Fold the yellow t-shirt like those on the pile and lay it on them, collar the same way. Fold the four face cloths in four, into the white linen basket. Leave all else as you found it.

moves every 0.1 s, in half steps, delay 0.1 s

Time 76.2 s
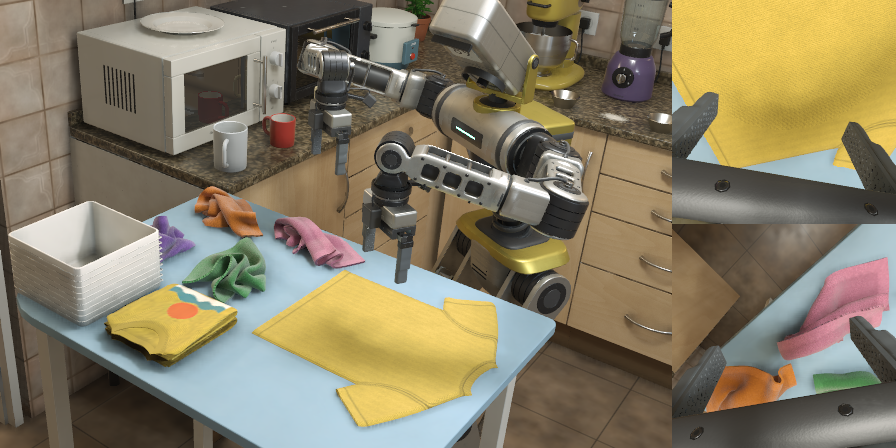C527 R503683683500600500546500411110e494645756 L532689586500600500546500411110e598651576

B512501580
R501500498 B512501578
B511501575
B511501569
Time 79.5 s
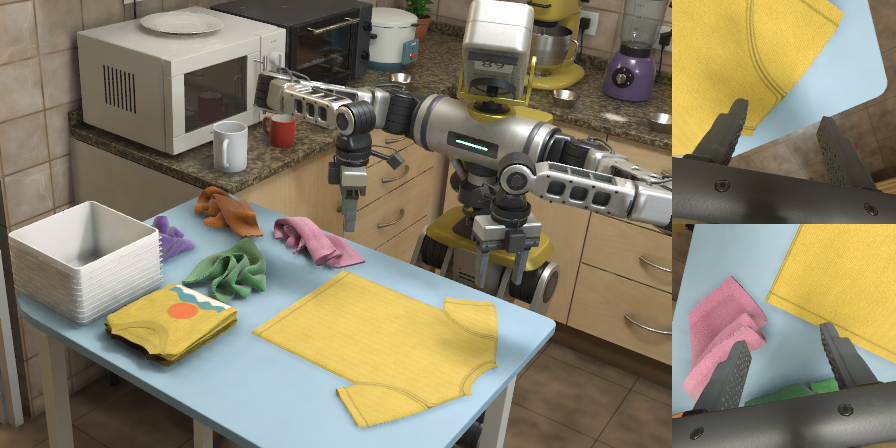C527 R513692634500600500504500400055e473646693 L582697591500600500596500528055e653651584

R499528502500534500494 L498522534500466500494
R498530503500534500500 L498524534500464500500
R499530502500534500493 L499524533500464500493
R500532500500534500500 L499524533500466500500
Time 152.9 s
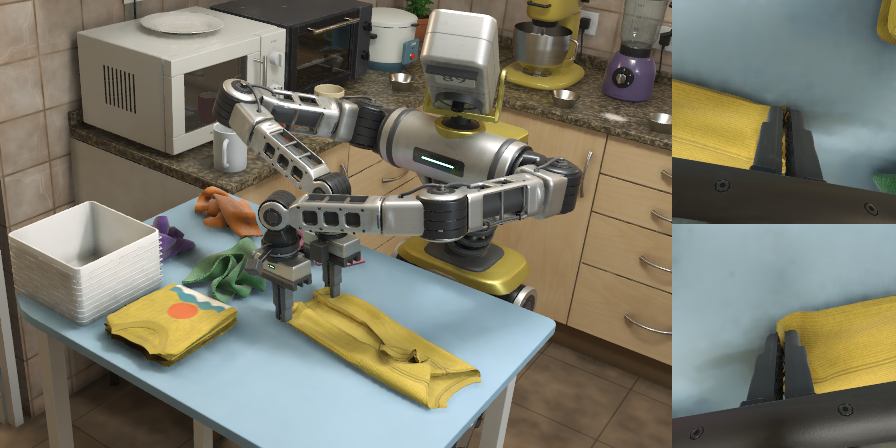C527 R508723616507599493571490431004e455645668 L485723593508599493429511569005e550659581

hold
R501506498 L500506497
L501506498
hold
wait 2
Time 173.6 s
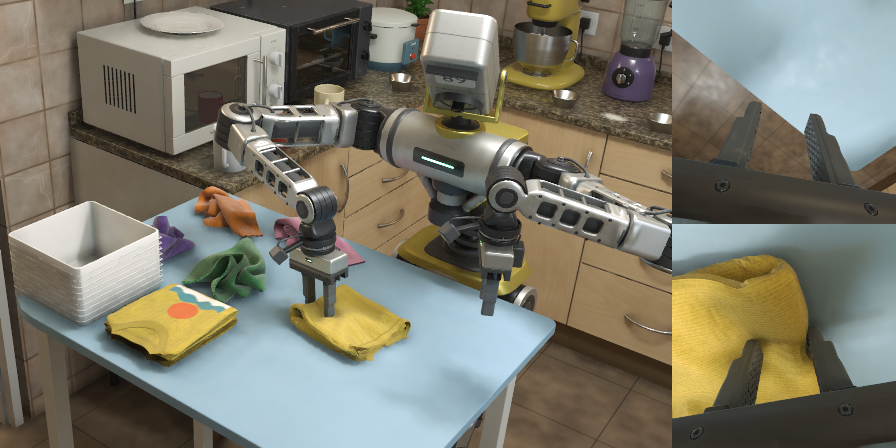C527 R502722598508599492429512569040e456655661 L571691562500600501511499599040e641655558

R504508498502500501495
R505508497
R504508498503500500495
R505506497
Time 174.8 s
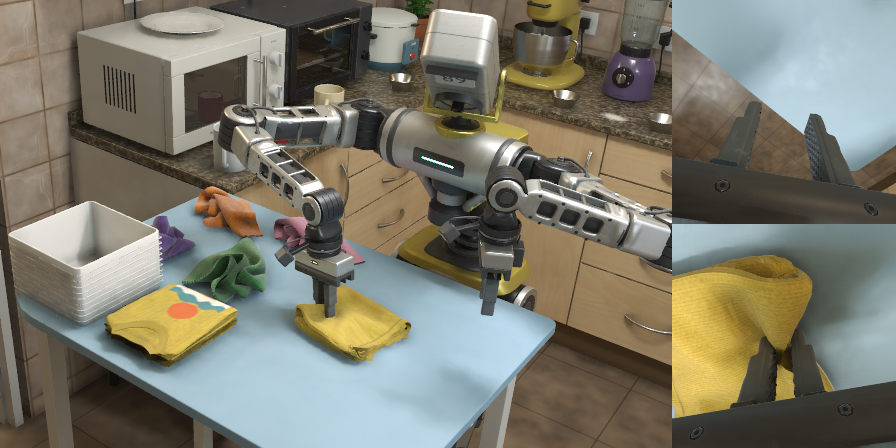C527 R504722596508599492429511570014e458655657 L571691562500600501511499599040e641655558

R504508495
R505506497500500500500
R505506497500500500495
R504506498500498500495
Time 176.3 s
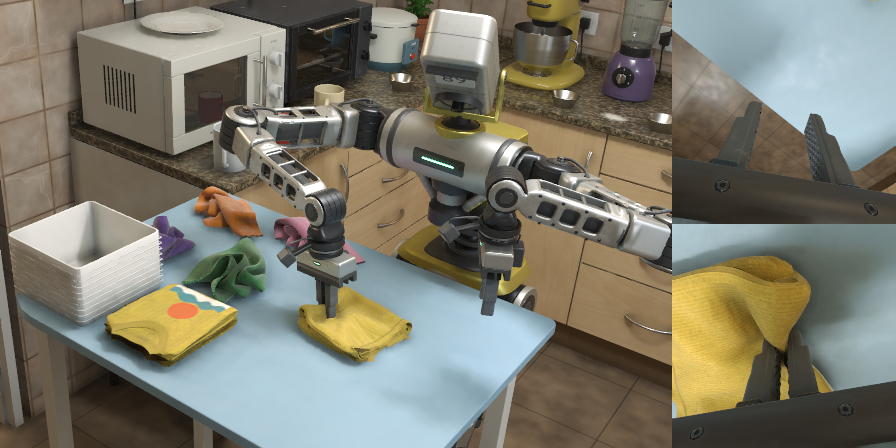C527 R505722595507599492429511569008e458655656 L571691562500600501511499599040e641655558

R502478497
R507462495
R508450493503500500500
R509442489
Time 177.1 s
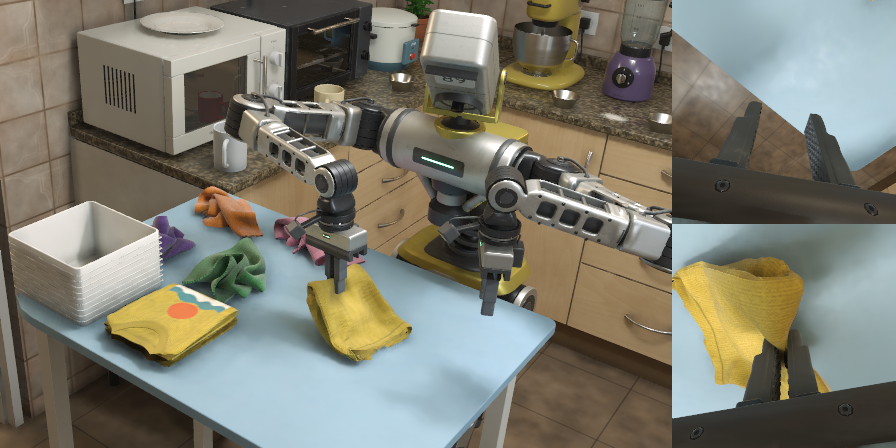C527 R509704591506600495429508570008e462647653 L571691562500600501511499599040e641655558

R517446483503500502500
R515444484503500502500
R514440486502500504500
R514438486502500504500
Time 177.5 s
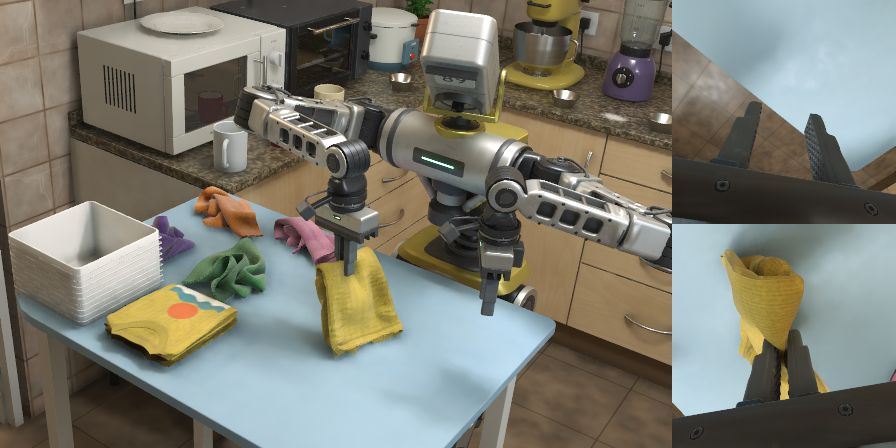C527 R512692588504600497428505570008e467641648 L571691562500600501511499599040e641655558

R511438486505500504500
R508442486
R507450488502498504500
R502460491501492506500
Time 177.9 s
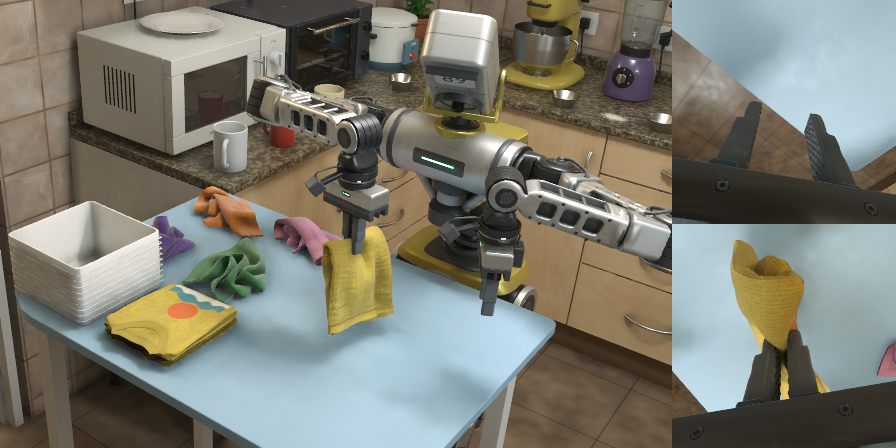C527 R514681585502600499428502570008e473634645 L571691562500600501511499599040e641655558

R498468493499486507500
R492474494501480508500
R488478496500476510500
R484478495498474509500
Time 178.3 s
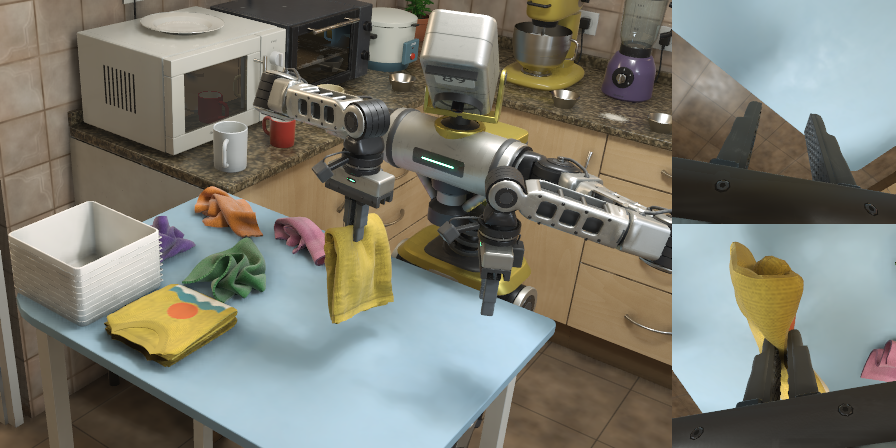C527 R514673584497600500422498563008e477631644 L571691562500600501511499599040e641655558

R483480496498474509500
R478482495500474510500
R475484496500474510500
R471486497498474509500
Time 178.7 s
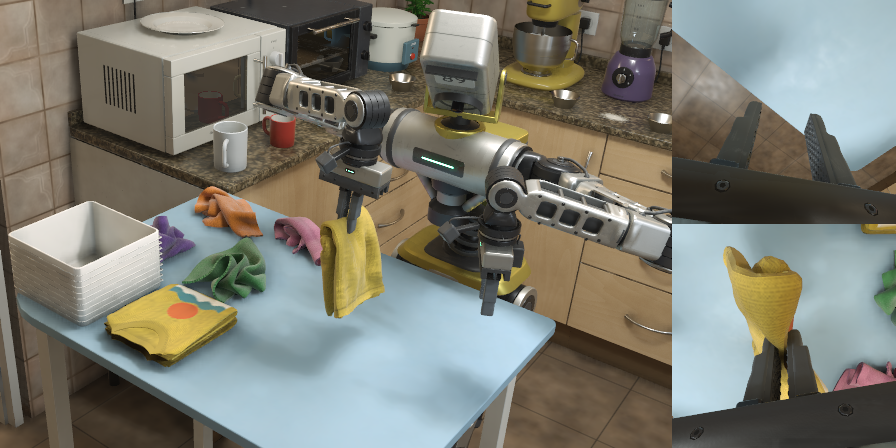C527 R509669583489599498411492545008e478629644 L571691562500600501511499599040e641655558

R468488498498474509500
R464490500498474509500
R463492501498476509500
R469496501499480507500
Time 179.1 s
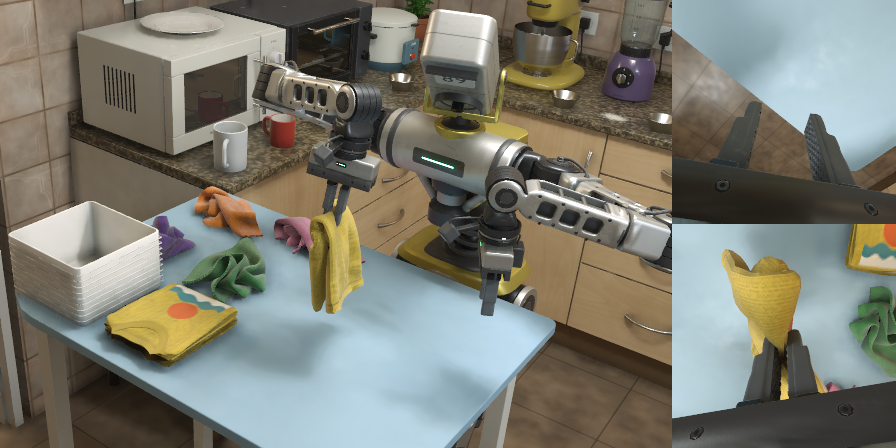C527 R502666582484598494405486528008e476628646 L571691562500600501511499599040e641655558

R476498501501486506500
R487500500
hold
hold
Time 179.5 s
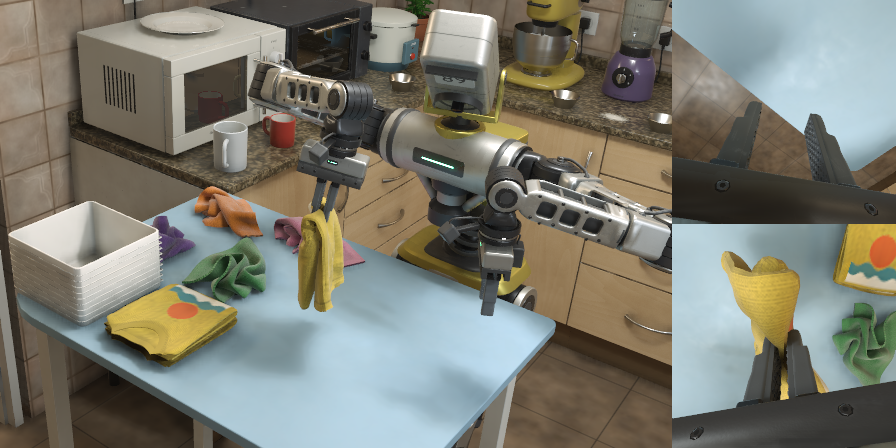C527 R498666583481598492403483520008e474628648 L571691562500600501511499599040e641655558

hold
hold
hold
hold
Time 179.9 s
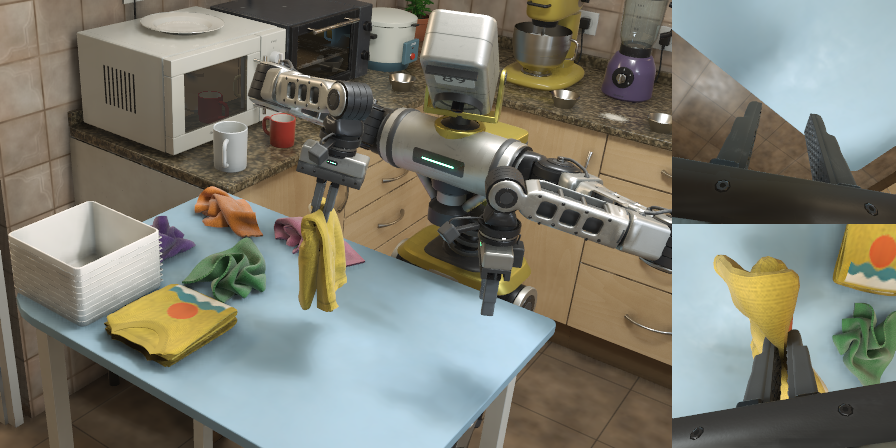C527 R498666582481598492403483520008e474628648 L571691562500600501511499599040e641655558

hold
hold
hold
hold
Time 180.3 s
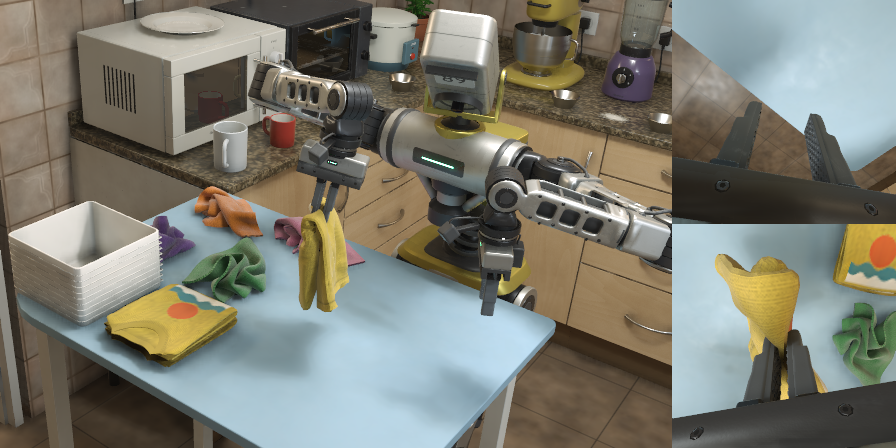C527 R498666582481598492403483520008e474628648 L571691562500600501511499599040e641655558

hold
hold
hold
hold
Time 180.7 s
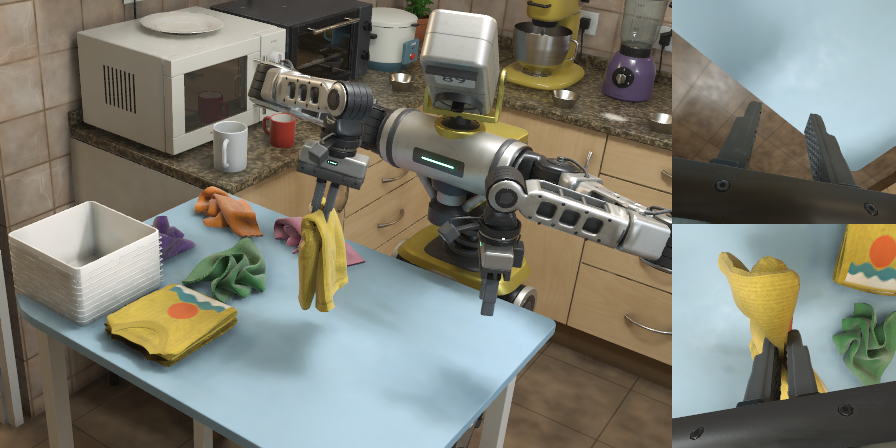C527 R498666582481598492403483520008e474628648 L571691562500600501511499599040e641655558

hold
hold
hold
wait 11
R487500500499494504500
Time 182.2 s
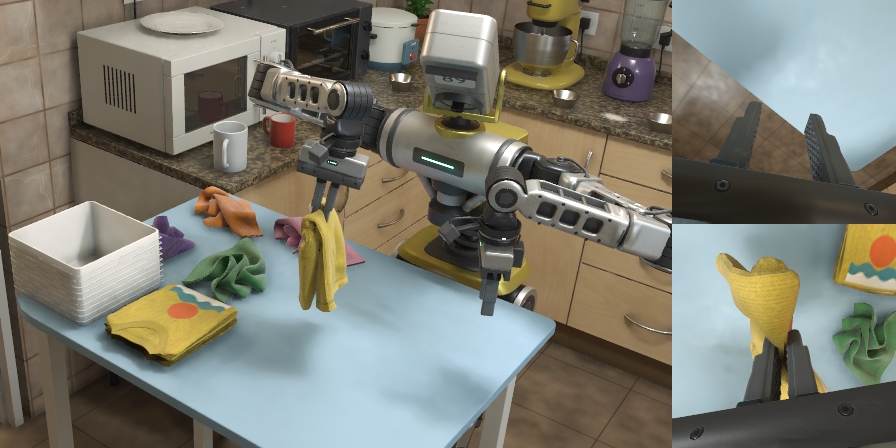C527 R498666582481598492403483520008e474628648 L571691562500600501511499599040e641655558

R472498500498486506500
R454498499498480509500
R446498497498478512500
R441498497499476514500
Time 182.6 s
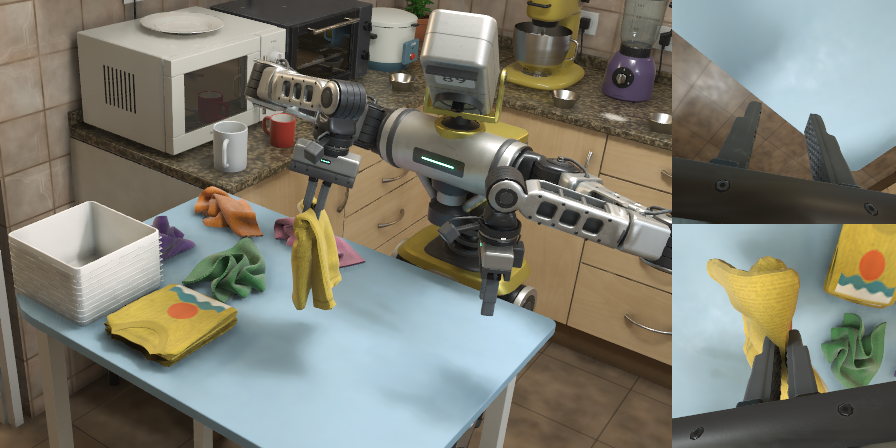C527 R494665582479597490403481514008e472629650 L571691562500600501511499599040e641655558

R440498495497474513500
R438498494497474513500
R439500492497476513500
R441500491499476514500
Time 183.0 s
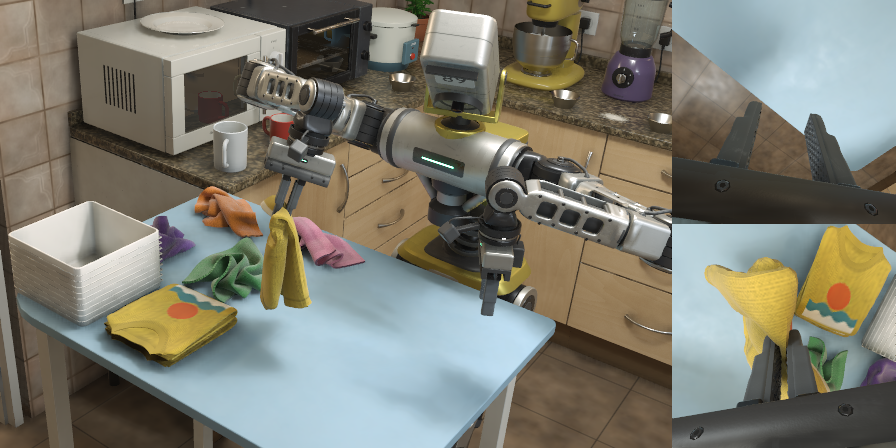C527 R480665581472594483405470495007e468630655 L571691562500600501511499599040e641655558

R442498489499474514500
R442498489497474513500
R442498489497476513500
R440500488497476513500
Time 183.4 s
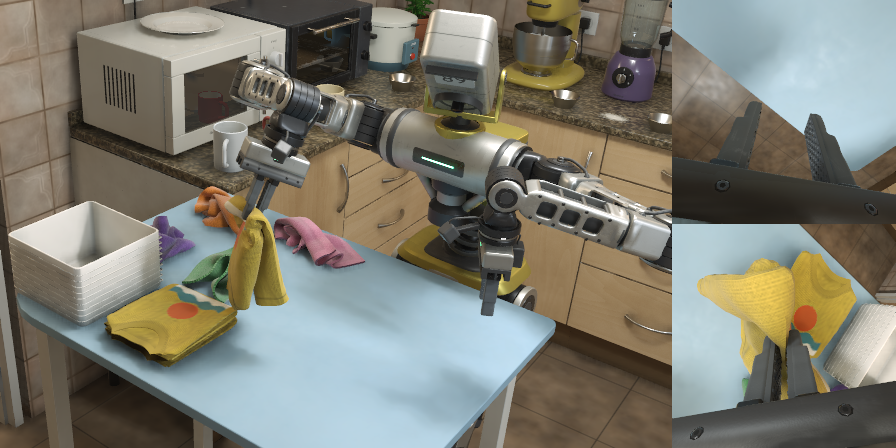C527 R468665579466591476410461478007e464632659 L571691562500600501511499599040e641655558

R440500485497476513500
R441500484497476513500
R441500484496476515500
R438500484496476515500
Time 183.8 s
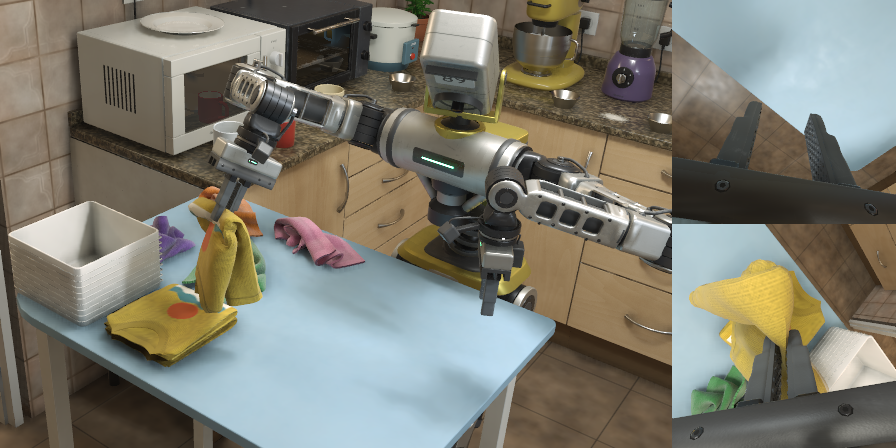C527 R455665576463587468419453464007e461634662 L571691562500600501511499599040e641655558

R437502483496476515500
R437504480494476513500
R438504478494476513500
R439504477496476515500
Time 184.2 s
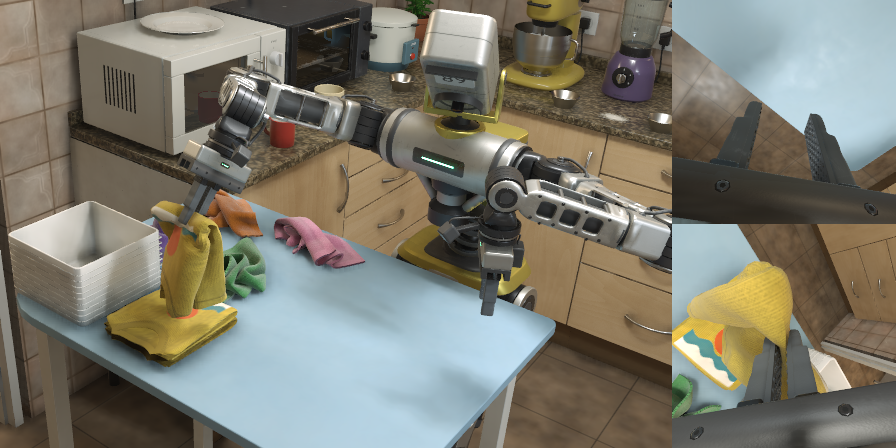C527 R443666573460583460430445454007e458637665 L571691562500600501511499599040e641655558

R442504474495474516500
R447506470495476516500
R450508470494478513500
R455516467496484512500
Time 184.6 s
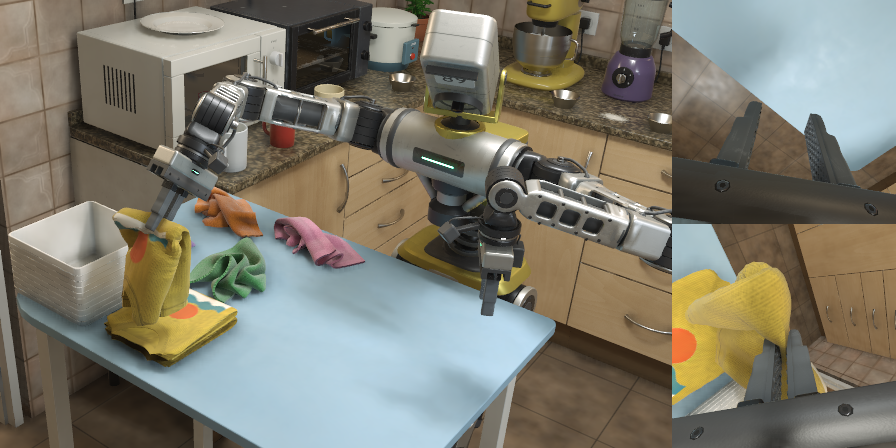C527 R429667567460576449448435444007e457641665 L571691562500600501511499599040e641655558

R458524466496490512500
R470524471495494509500
R479518478495496506500
R490510490
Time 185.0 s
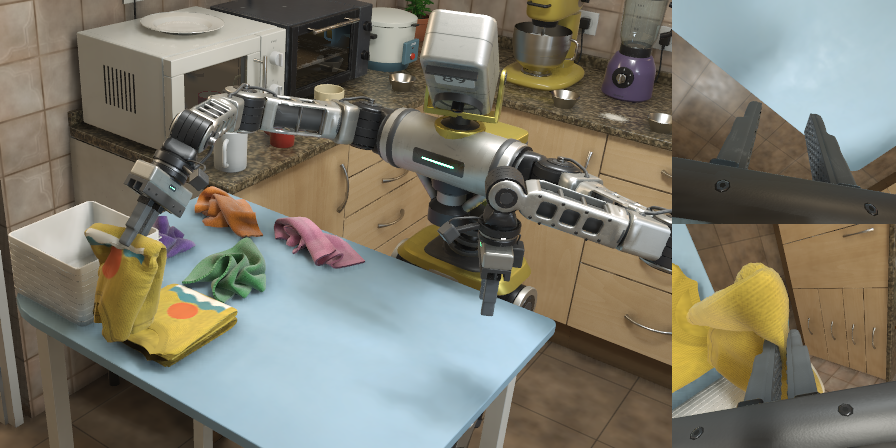C527 R420671560459572443458430442007e457646661 L571691562500600501511499599040e641655558

hold
hold
hold
hold
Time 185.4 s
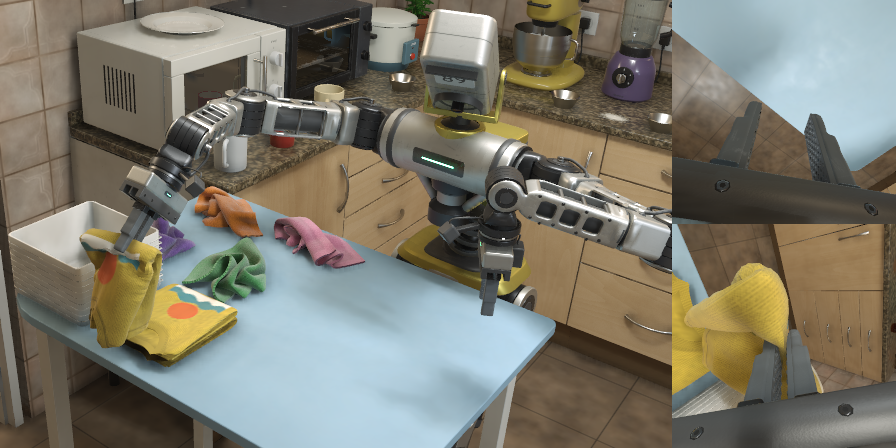C527 R419672559459570442459429443007e458647660 L571691562500600501511499599040e641655558

hold
hold
hold
hold
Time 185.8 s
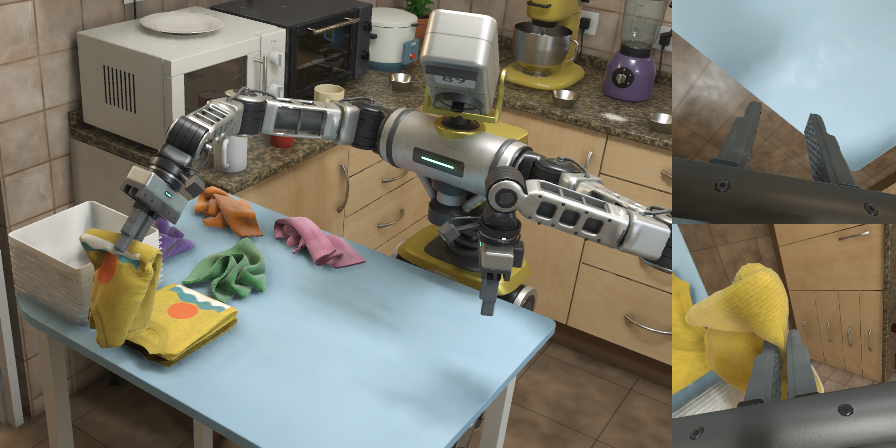C527 R419672559459570442459429443007e458647660 L571691562500600501511499599040e641655558

hold
hold
hold
hold
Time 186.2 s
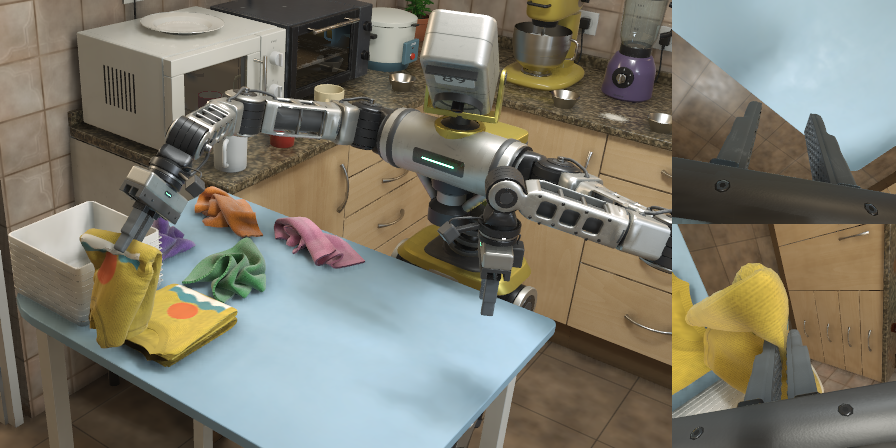C527 R419672559459570442459429443007e458647660 L571691562500600501511499599040e641655558

hold
hold
hold
hold
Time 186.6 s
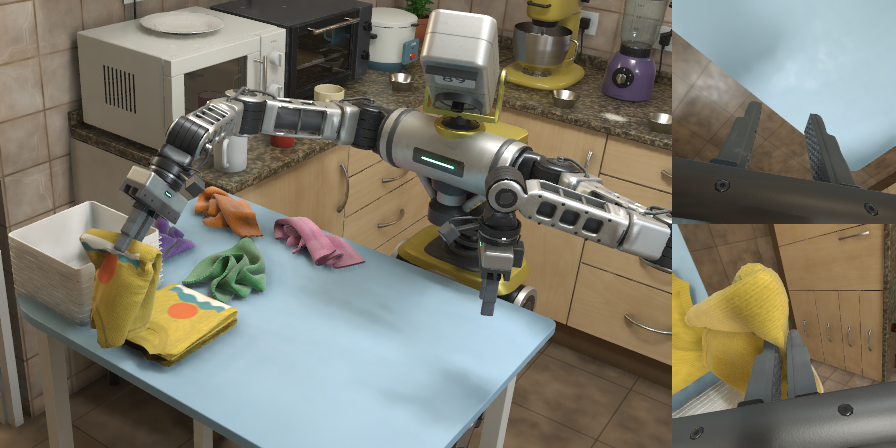C527 R419672559459570442459429443007e458647660 L571691562500600501511499599040e641655558

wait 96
R502500501504500498500
R505500504509500495500
R508500506512500492500
R509500507513500490500
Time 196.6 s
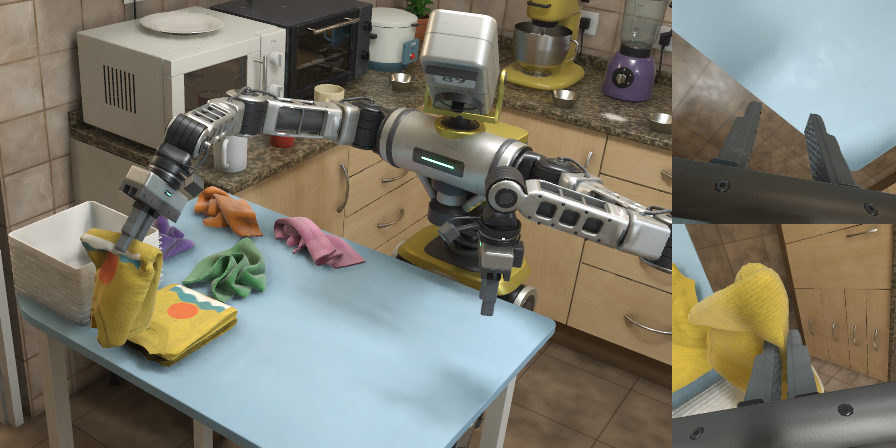C527 R420673560461574445457433440007e458646659 L571691562500600501511499599040e641655558

R511502509516500490500
R511502509517500488500
R511502509517500488500
R508502509516500490500
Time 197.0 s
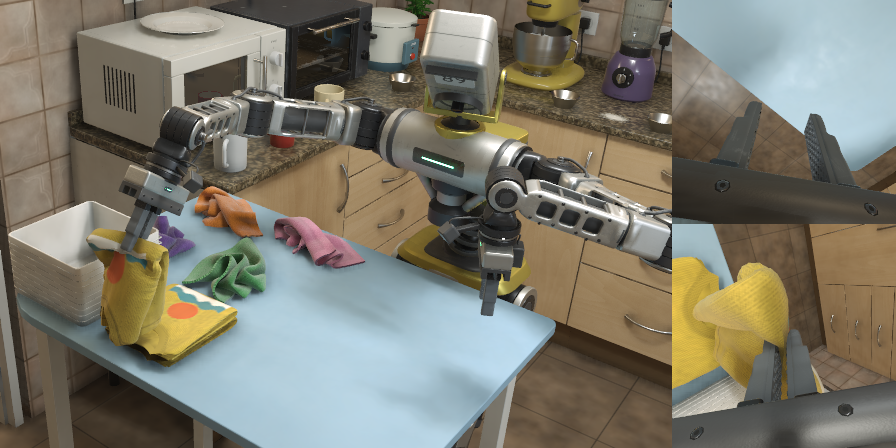C527 R422673561467583454451444433007e462645654 L571691562500600501511499599040e641655558

R508502509516500490500
R508502509517500488500
R509502507516500490500
R508500506513500493500
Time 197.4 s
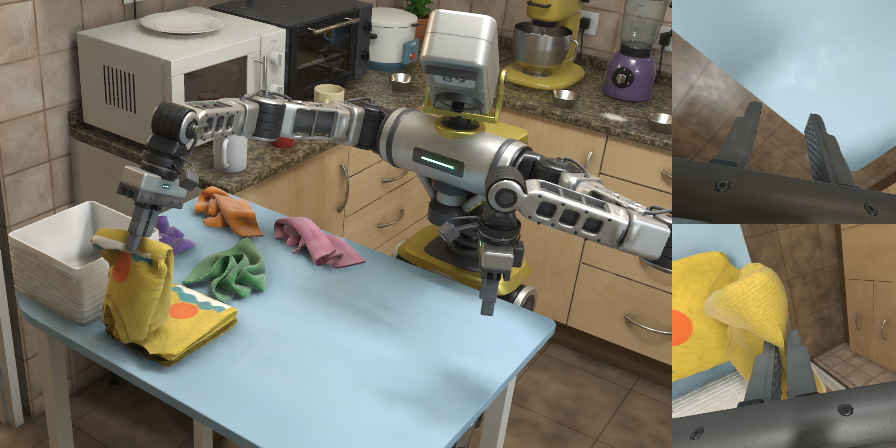C527 R423673563474590464447456427007e468643646 L571691562500600501511499599040e641655558

R508500506509500495500e564496446
R508502506505502497500e539496467
Re512498492
R499502504501500498500
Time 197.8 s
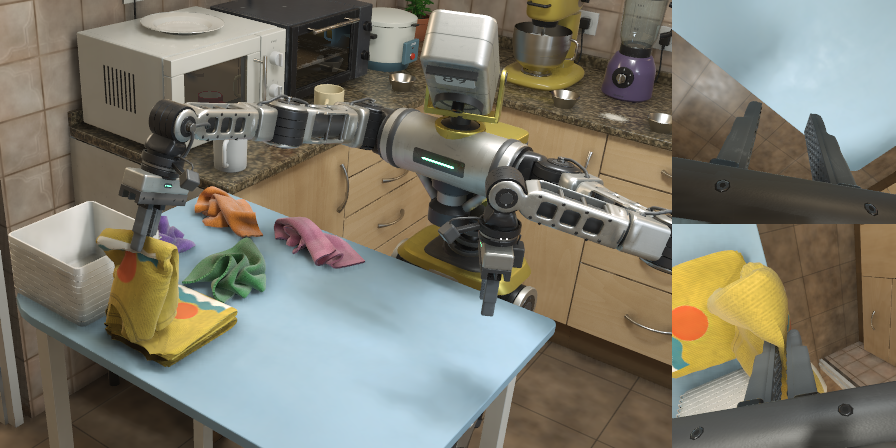C527 R425674564478593470446462425007e479642636 L571691562500600501511499599040e641655558

R499500502
hold
hold
hold
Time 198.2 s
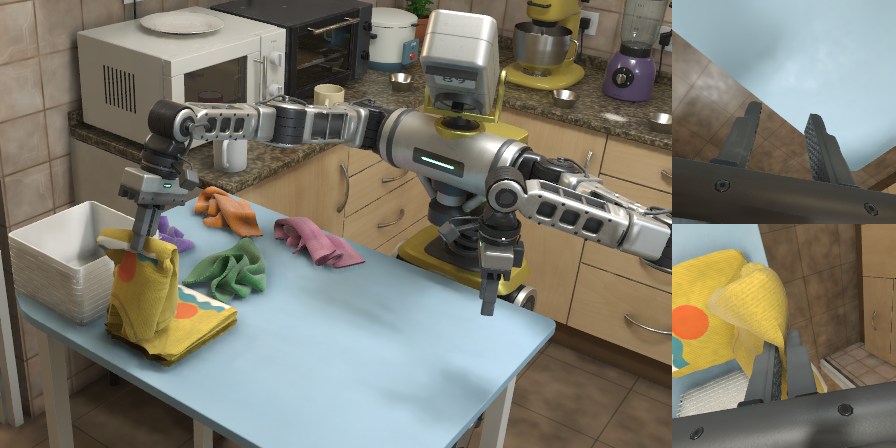C527 R425674564478593470446463425007e479642637 L571691562500600501511499599040e641655558

hold
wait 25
R493496492495500503500e483500512
R487494484489500507500e465500528
R483492479484500510500
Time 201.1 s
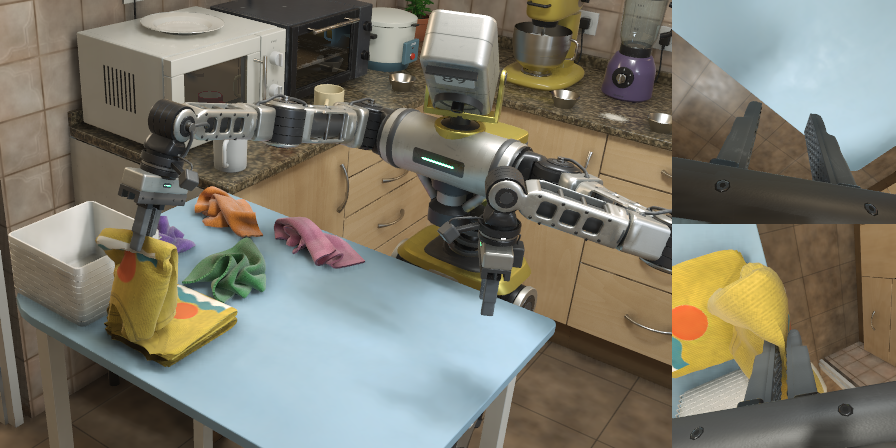C527 R425673564477592469446461425007e478642637 L571691562500600501511499599040e641655558

R480492474482500513500
R480494471479500517500
R481496469478500515500
R480498471479500514500
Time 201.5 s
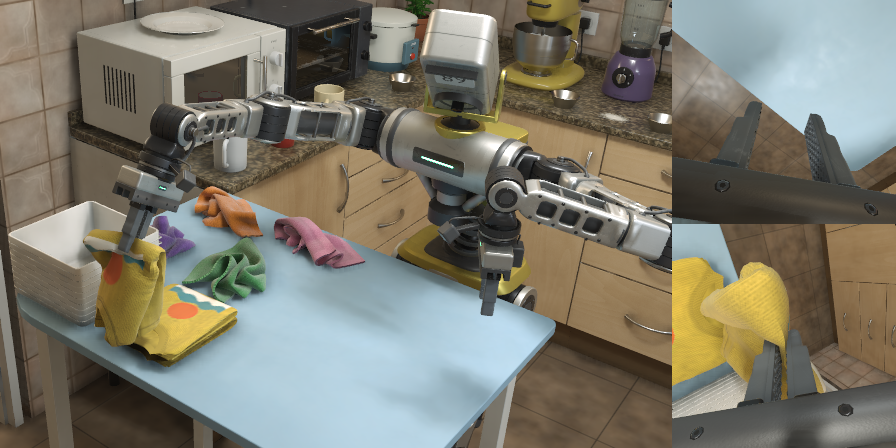C527 R421672559468585457450447431007e470643644 L571691562500600501511499599040e641655558

R478502473480500515500
R481512472482500513500
R480520474484500510500
R487526482488500508500
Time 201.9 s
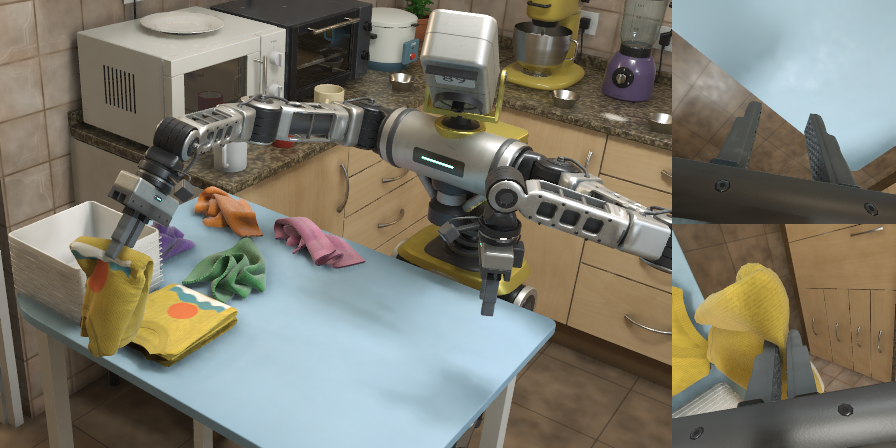C527 R416673553460574446456433440007e466646648 L571691562500600501511499599040e641655558

R493530489492498507500
R498534499495500503500
R500538503
R503536502
